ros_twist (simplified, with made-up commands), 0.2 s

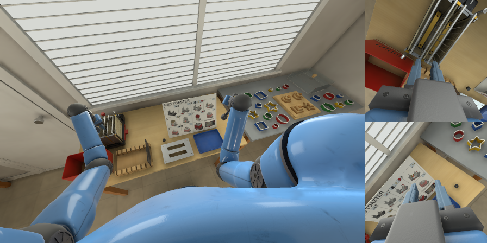R 510 -421 371, 62 -29 -73, -59 -78 -19, 40. L 635 383 230, 14 6 -99, 35 -94 0, 24. Base. Camera 99 -19 914, 54 -15 -83, -27 -96 0

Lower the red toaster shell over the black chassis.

right_twist: {linear: {x: 0.000, y: 0.000, z: 0.000}, angular: {x: 0.00, y: 0.00, z: 0.00}}
right_gripper: {position: 0.040}
left_twist: {linear: {x: -0.068, y: 0.063, z: 0.011}, angular: {x: 0.05, y: 0.00, z: 0.74}}
left_gripper: {position: 0.024}
cmd_vel: {linear: {x: 0.000, y: 0.000}, angular: {z: 0.00}}
